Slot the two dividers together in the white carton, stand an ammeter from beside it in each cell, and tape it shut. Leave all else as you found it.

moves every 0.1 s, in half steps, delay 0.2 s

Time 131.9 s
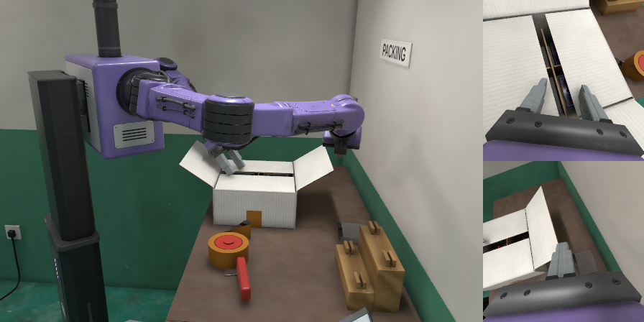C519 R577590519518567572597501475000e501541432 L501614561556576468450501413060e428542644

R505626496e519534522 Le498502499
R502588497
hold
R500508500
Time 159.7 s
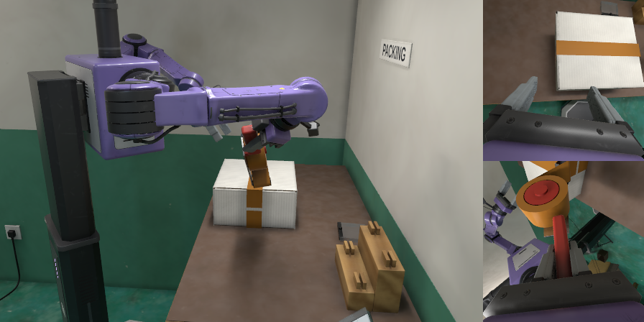C519 R508567478448560561518577439026e459533414 L487593603554583487479499402094e393520657

R498538474523482462500 L461472630503460499500
R498540474523482462500e465504498 L458472628504460498500
R499542473523484462500 L456472627502460497500
R498544474521484461500 L457472625503460495500
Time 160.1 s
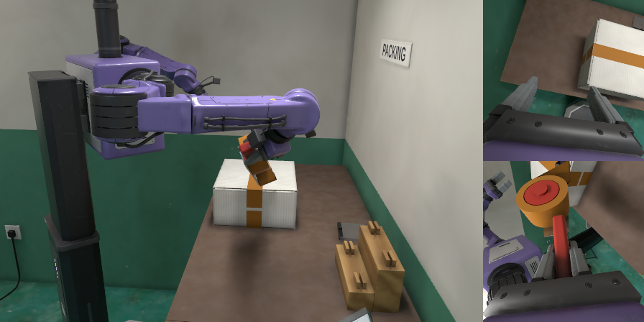C519 R508574473456563564543577453026e452534413 L481588626556583502503500400094e375522658

R498546474521484461500 L456470627502460494500
R498550474520482463500 L454470626503460492500
R499558473518482462500 L456472620503464492500
R499564473518482462500 L469482585502474494500
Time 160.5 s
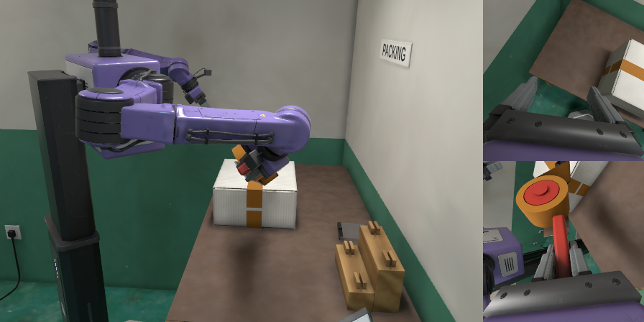C519 R508583469464565567564569467026e446536413 L473582648557581516527500404094e360528656

R499570473519484460500
R498572474519482460500e479518503 L496498514
R501572474517482461500
R501572474515482460500
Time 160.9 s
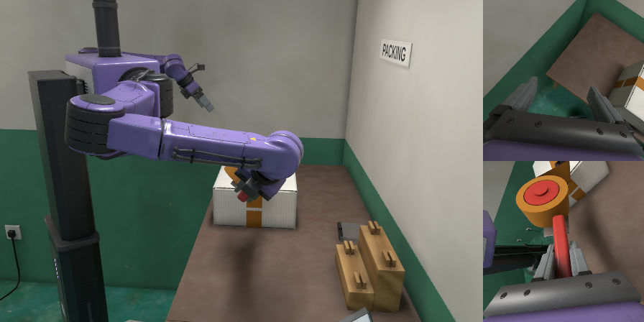C519 R507595464472566570582554482026e442540414 L469580658557579523538500407094e354532654

R498572474515484460500
R498572474515484460500
R498570474515482460500
R498572474514482461500e493522503
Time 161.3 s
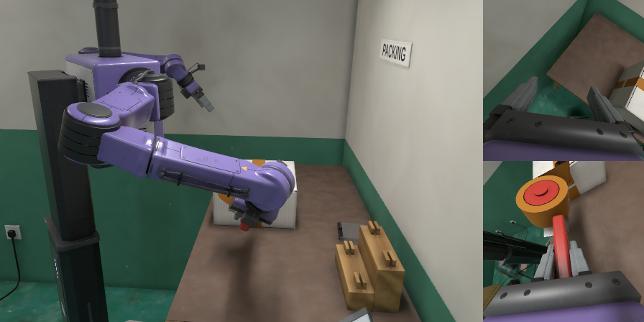C519 R507609459481566572595532495026e439544414 L469580659557579523538500407094e354532654

R498574474512484460500e504512501
R498590477511486466500
R498600482509488472500
R498574489507492483500
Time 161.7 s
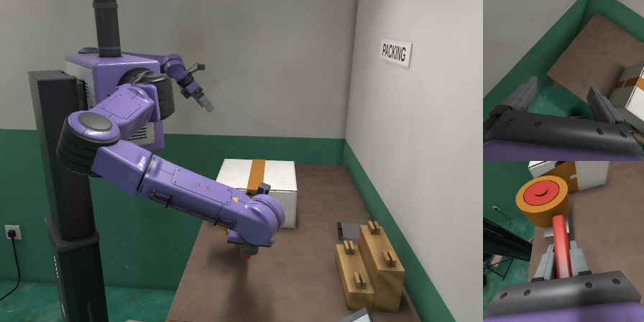C519 R507624454489565575599508507026e439548415 L469580659557579523538500407094e354532654

R499536494
R500506500
hold
hold
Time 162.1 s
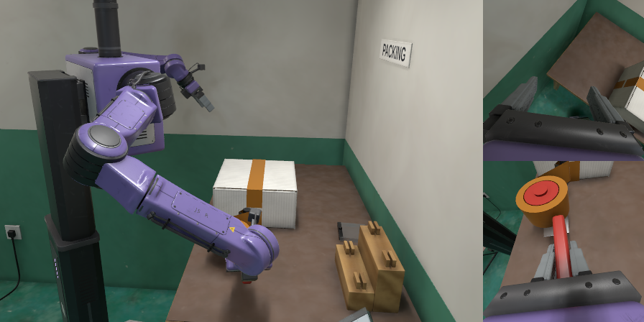C519 R507634453492565576599500511026e441553415 L469580658557579523538500407094e354532654

hold
hold
R498496499
hold
R497494501
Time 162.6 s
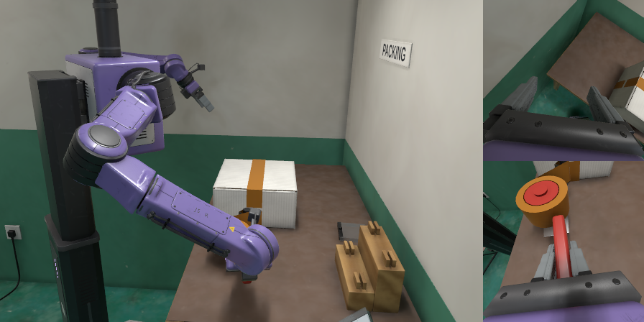C519 R507634453492565576599500511026e441553415 L469580658557579523538500407094e354532654

R499496502506500502500
R499496502
hold
hold
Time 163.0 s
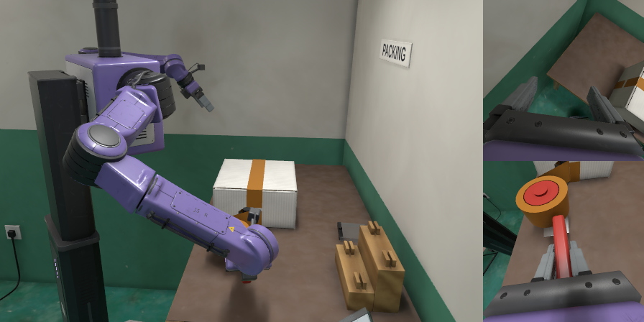C519 R507633453492564576599500511026e441553415 L469580659557579523538500407094e354532654

R500526500502500501500
R497552501
R497558501
R499546502498500499534
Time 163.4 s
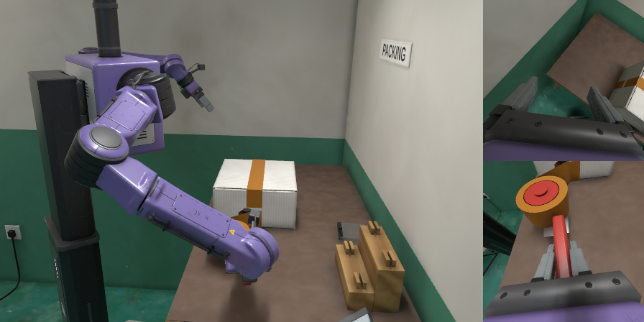C519 R507638453492564576599500511026e443555415 L469580659557579523538500407094e354532654

R500524500
hold
hold
hold
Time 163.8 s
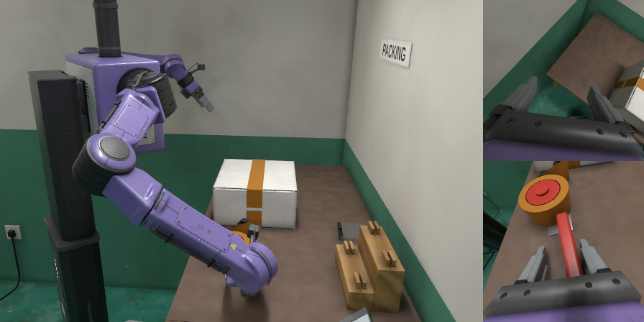C519 R507644453492565575599500511060e444558416 L469580659557579523538500407094e354532654

hold
hold
R501466491
R502432479
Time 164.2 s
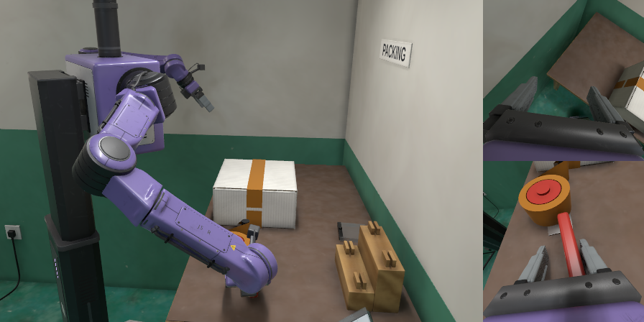C519 R507644453492565576599500511060e444558416 L469580659557579523538500407094e354532654

R502408472
R502400472502500501534
R501392477
R503384481e472442498
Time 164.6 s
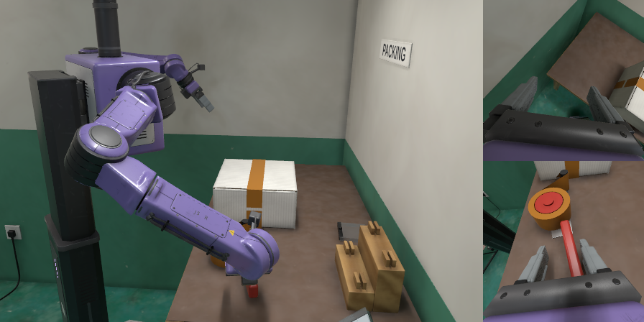C519 R507630449492565575599500510071e440551415 L469580659557579523538500407094e354532654

R502380482
R503378485500500500500
R501376484
R502382487
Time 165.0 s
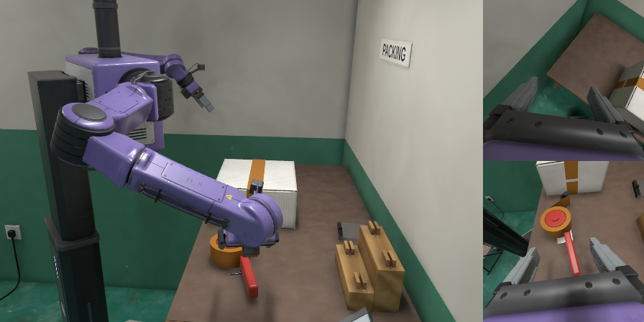C519 R508609445492565575599500510094e435541415 L469580659557579523538500407094e354533654

R499418490502500501500
R501460496
hold
hold
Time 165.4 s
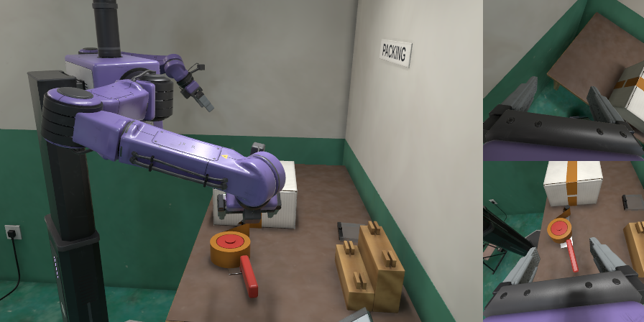C519 R508593444492565575599500510094e432536416 L469580659557579523538500407094e354533654

hold
hold
hold
hold
